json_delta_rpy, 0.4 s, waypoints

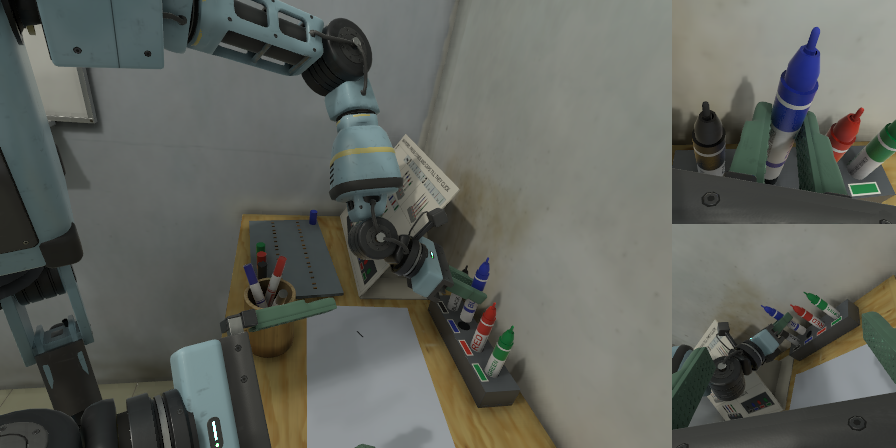R 420 332 244, 7 99 -10, 75 -12 -65, 110. L 335 709 123, 62 70 -36, 75 -66 0, 20. Base. Camera 563 194 503, -68 55 -49, 58 81 11

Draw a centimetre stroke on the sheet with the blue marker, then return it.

{"right": {"position": {"x": 0.1, "y": -0.6, "z": 0.2}}, "left": {"position": {"x": -1.4, "y": -11.3, "z": 80.7}, "rotation": {"roll": -12.0, "pitch": -9.5, "yaw": 3.8}, "grip": 0.00}, "base": {"forward": 0.1, "left": -0.2, "turn_left": 0.0}}
